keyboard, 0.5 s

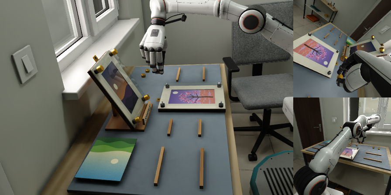R 9 513 1250, -2 100 3, -32 2 -95, 13, tips 22 48 177, 34 81 178, 9 83 178, -14 61 80, -31 59 72. Base. Camera 632, -5 47 88, 99 10 0

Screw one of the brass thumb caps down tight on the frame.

> d23 f6 s24 q16 x13
